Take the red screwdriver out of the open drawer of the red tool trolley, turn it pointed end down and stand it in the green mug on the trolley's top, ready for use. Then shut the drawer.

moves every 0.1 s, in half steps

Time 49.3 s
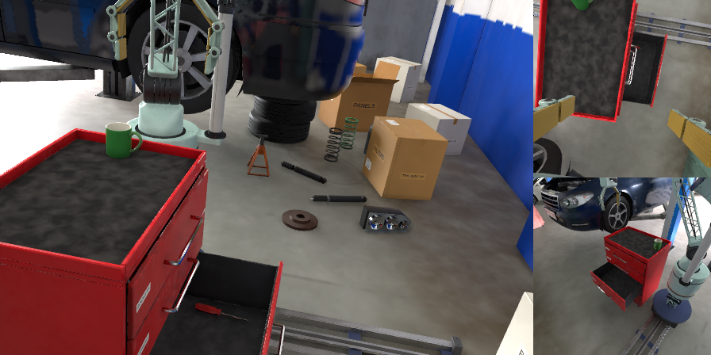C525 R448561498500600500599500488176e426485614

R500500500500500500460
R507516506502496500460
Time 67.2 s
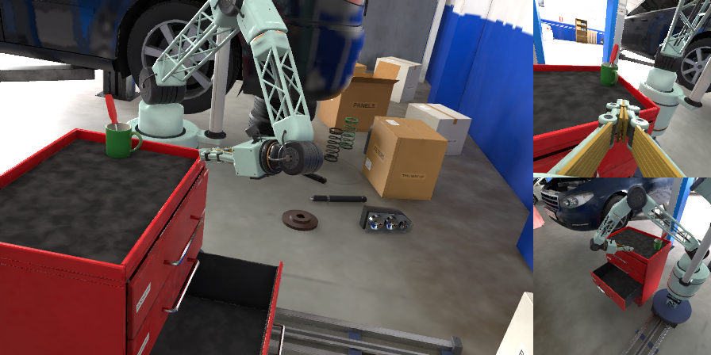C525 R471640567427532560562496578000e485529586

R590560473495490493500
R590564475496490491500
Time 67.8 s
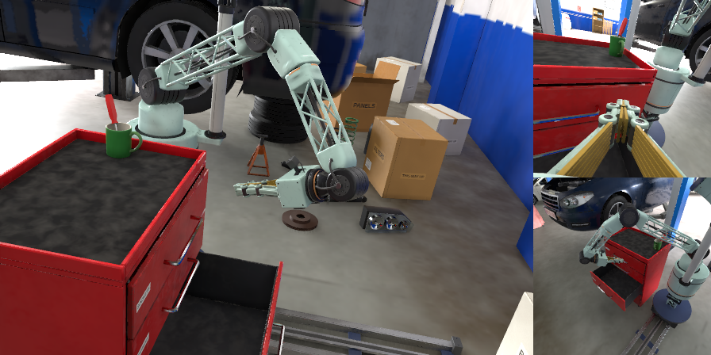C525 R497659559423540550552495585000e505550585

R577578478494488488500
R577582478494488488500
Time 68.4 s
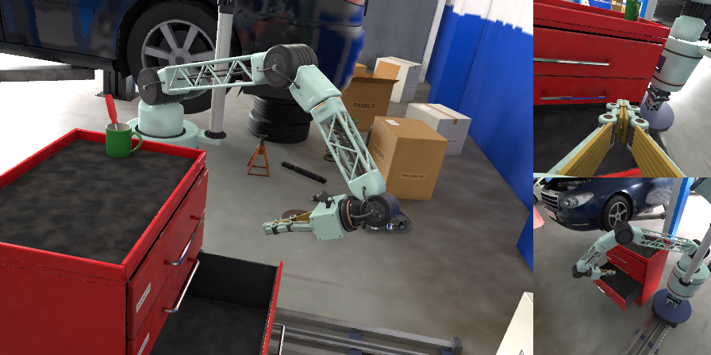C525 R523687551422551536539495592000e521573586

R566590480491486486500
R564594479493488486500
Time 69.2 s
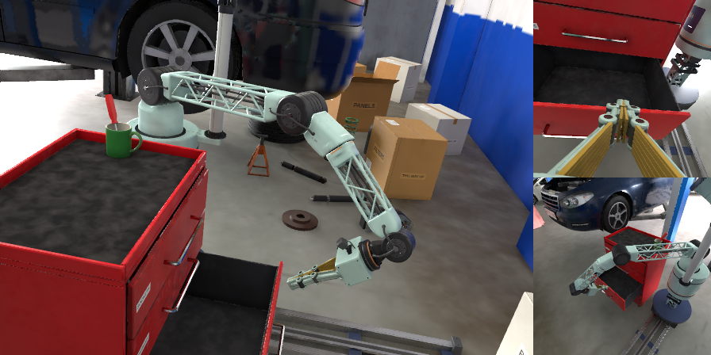C525 R546728543425564518522498598000e535607590

R513606487494488488500
R501596488494490488500
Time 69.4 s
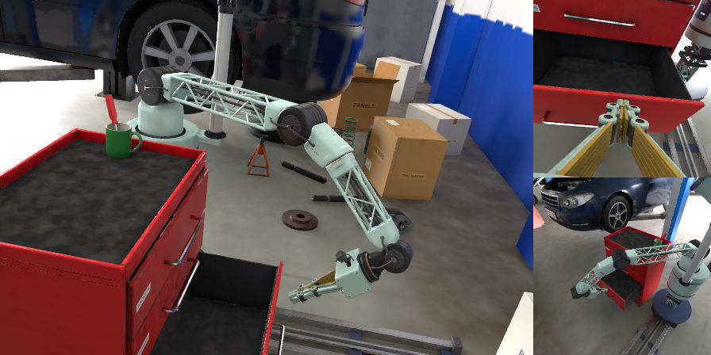C525 R548740542426566515518499598000e536615590

R496582491496492491500
R493564492495494493500
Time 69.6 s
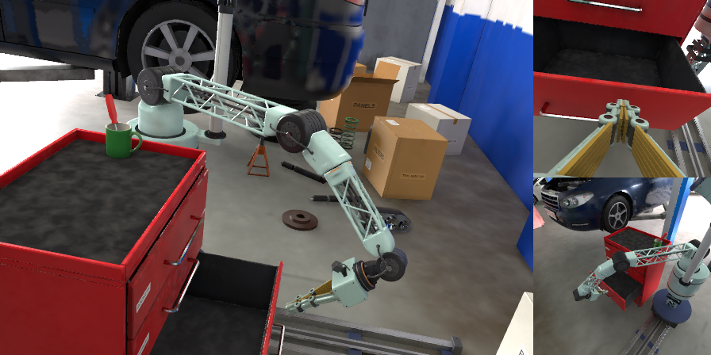C525 R547749541427568512516499599000e536620590

R495538497497496493500
R498512498
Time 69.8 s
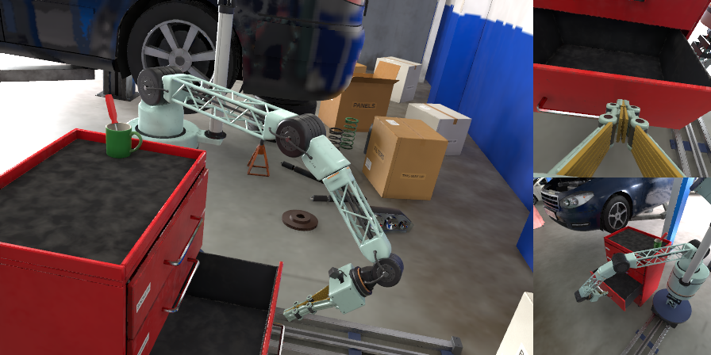C525 R547754540428568511515500599000e536622590

hold
hold
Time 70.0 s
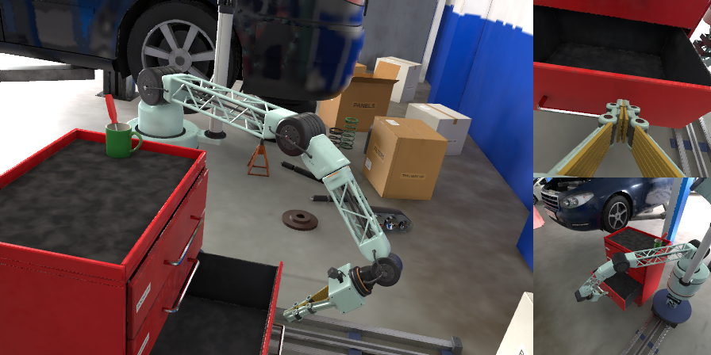C525 R547754540429569511514500599000e536621590

R483500502
R466500505
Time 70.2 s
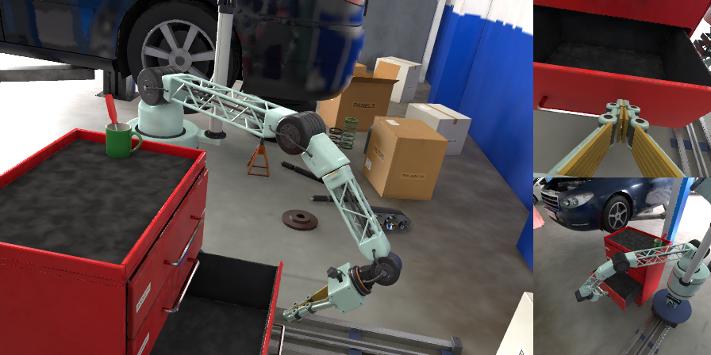C525 R546754540429569510514500599000e536619589

R458500505
R460500505
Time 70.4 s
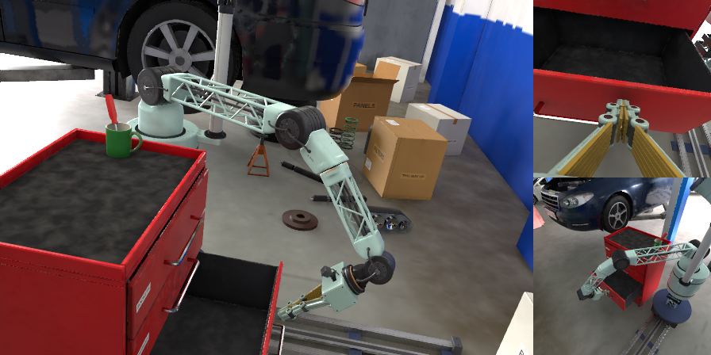C525 R541754541429570510514500599000e535615588

R452498506500500500500
R439500509
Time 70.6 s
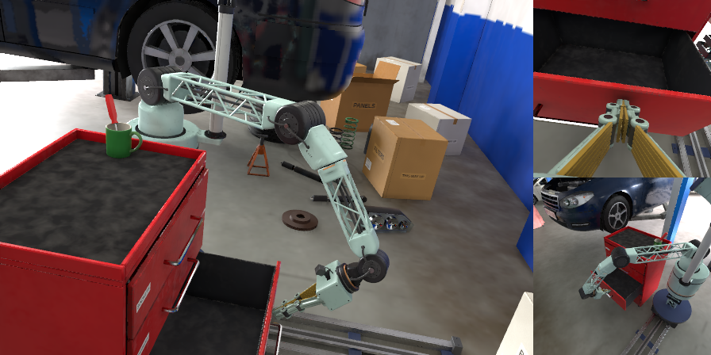C525 R538754541429570510514500599000e533610587

R426498510
R415498512
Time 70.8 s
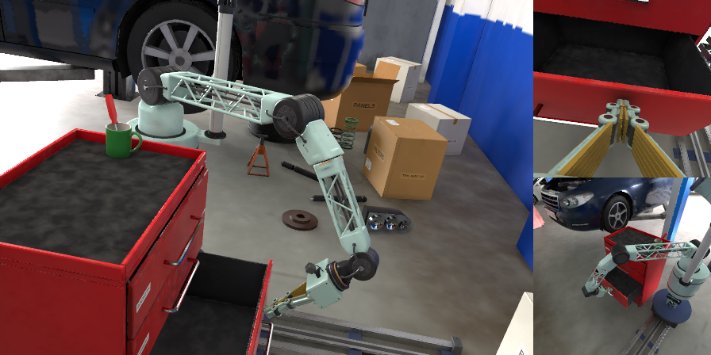C525 R529754543429570509513501599000e531605586

R409498513
R409498513
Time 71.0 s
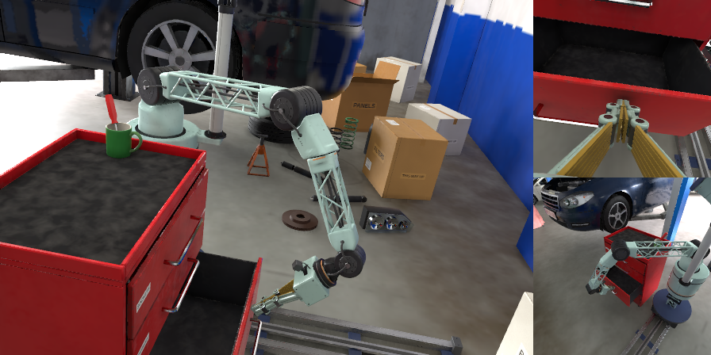C525 R519754544430570509513501599000e528599584

R411498513
R411498513
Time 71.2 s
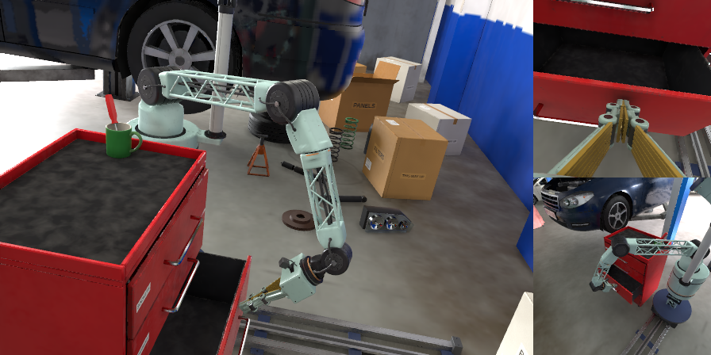C525 R509754545430571509513501599000e524594581

R409498513
R411498513
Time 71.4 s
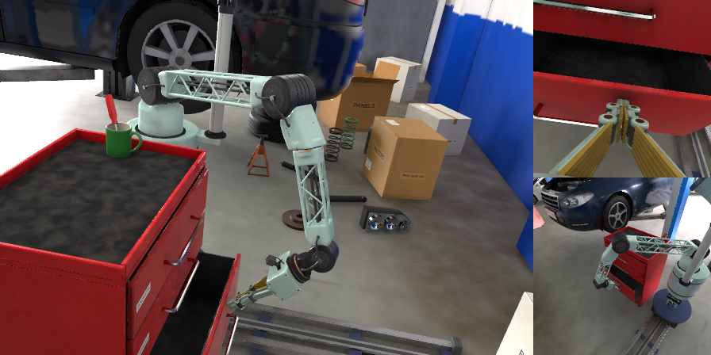C525 R499754547430571509513501599000e520590579

R409498513
R411498513
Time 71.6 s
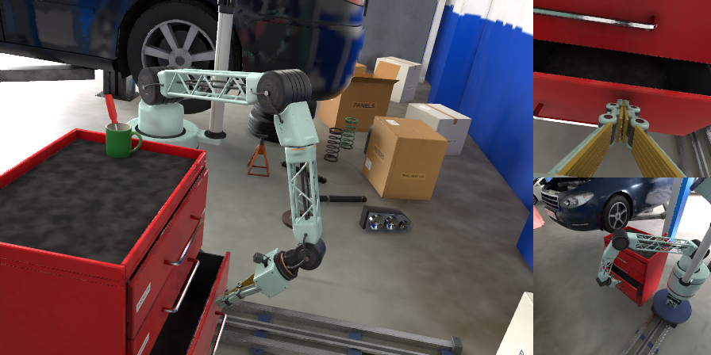C525 R489754548430571509513501599000e516586576

R418498510
R428498511
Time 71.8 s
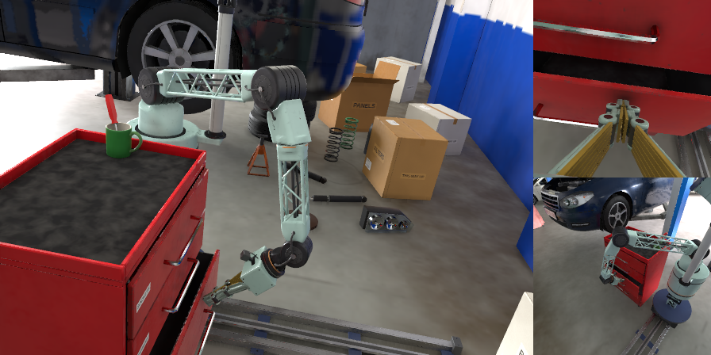C525 R480754549430571509513501599000e512584574

R439500509
R449500507
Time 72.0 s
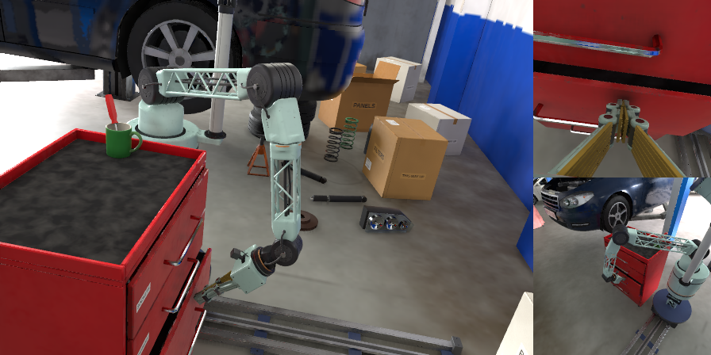C525 R473754550430571509513500599000e509582571

R462498506
R470498504
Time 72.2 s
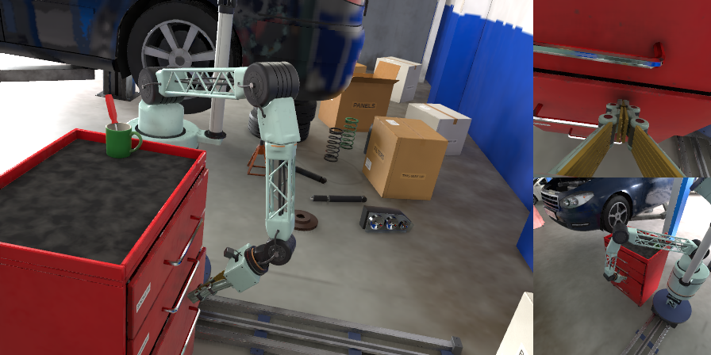C525 R469754551430570509514500599000e507581570

R479500503
R481500502
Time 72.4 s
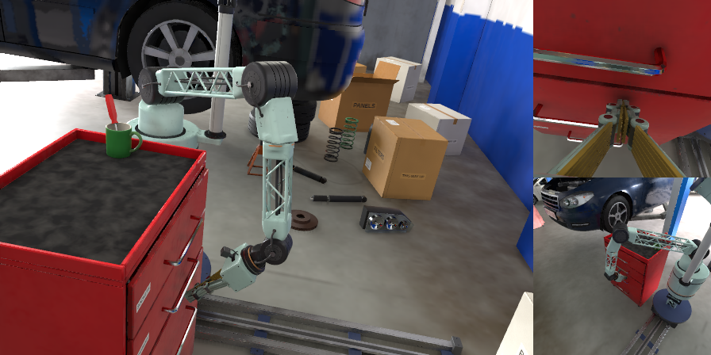C525 R466754551429570510514500599000e506581569

hold
hold
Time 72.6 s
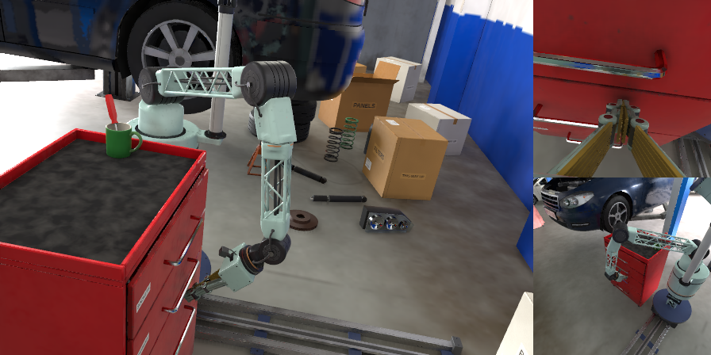C525 R466754551429570510514500599000e506581569

hold
R526496495
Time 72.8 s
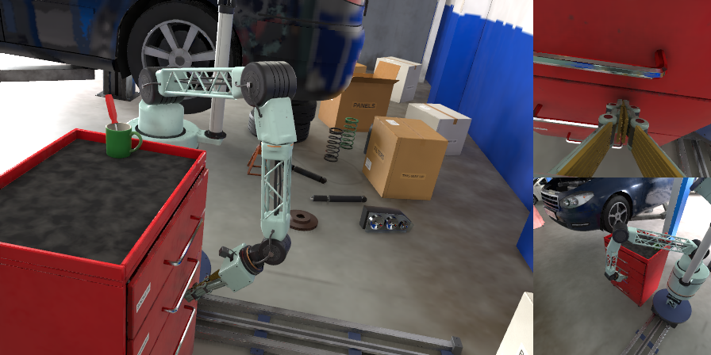C525 R466754551429570510514500599000e506581569

R557492492500500500540
R585482488500500500540
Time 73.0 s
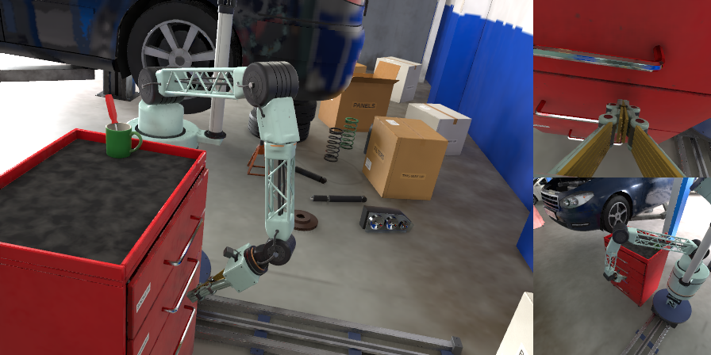C525 R471753551429570510514500599000e508581571

R595472486500500502540
R591462487500500502540
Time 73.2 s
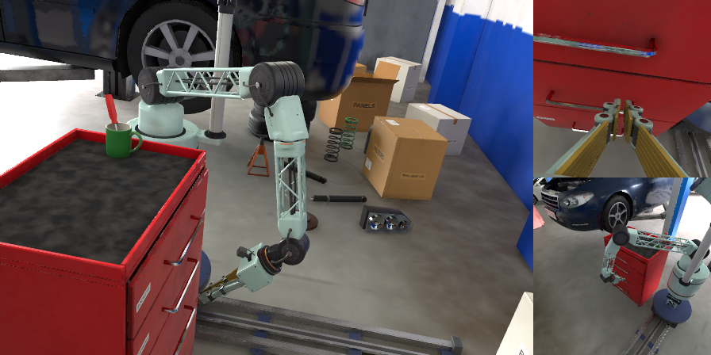C525 R479751549429570510514500599008e513582574

R580460489500500500540
R563464492500500498540
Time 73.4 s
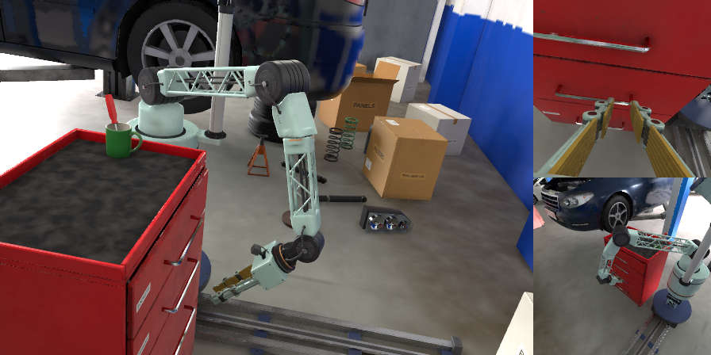C525 R491745548429570510514500599044e516580578

R548470494500500500526
R526484495500500500500
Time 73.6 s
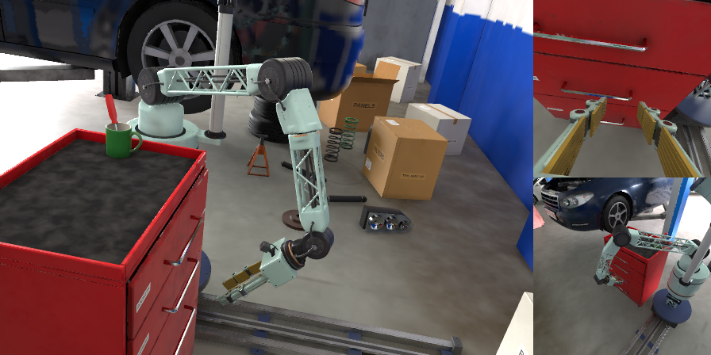C525 R496742547429570510514500599070e518579580

hold
hold
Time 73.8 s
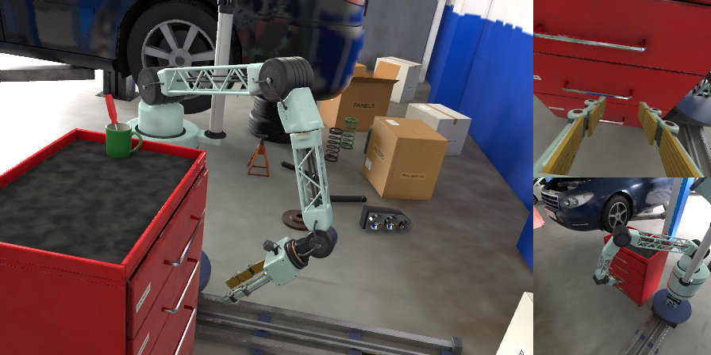C525 R497741547429570510514500599070e518579580

R500500502
hold
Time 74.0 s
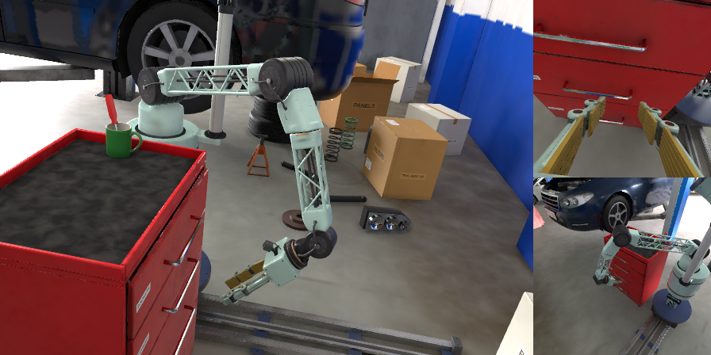C525 R497741547429570510514500599070e518579580

hold
hold
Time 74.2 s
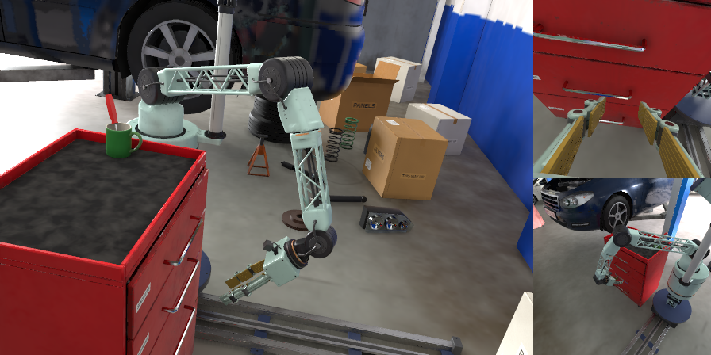C525 R497741547429570510514500599070e518579580

hold
hold
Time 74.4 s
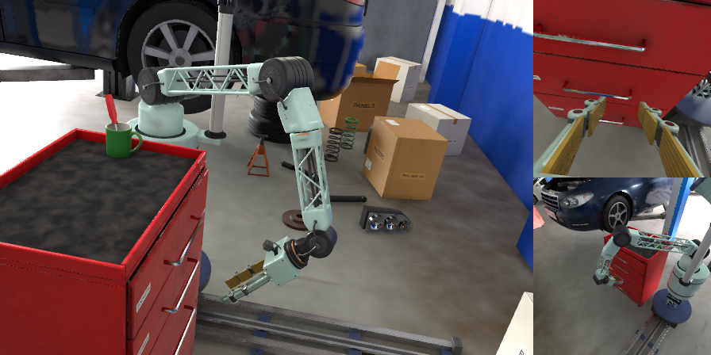C525 R497741547429570510514500599070e518579580

hold
hold
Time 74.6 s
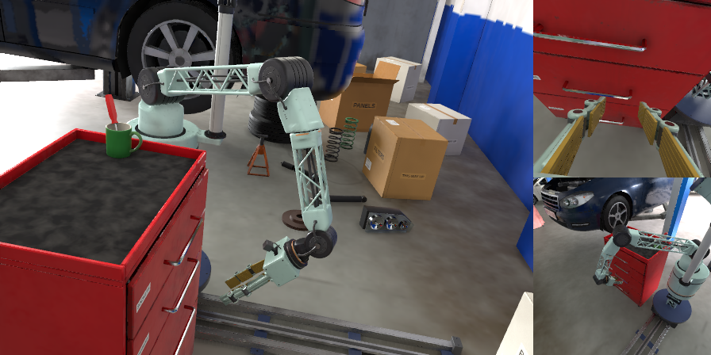C525 R497741547429570510514500599070e518579580

hold
hold
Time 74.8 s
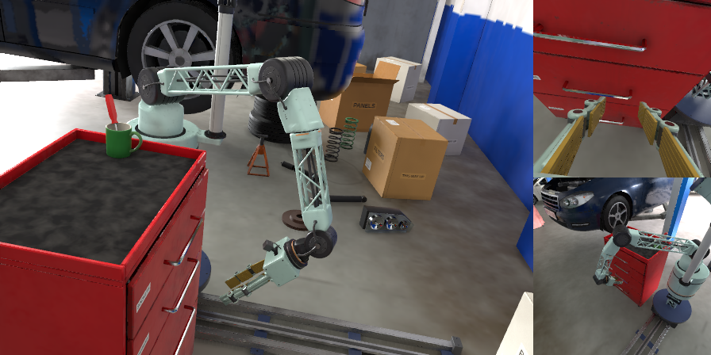C525 R497741547429570510514500599070e518579580

done
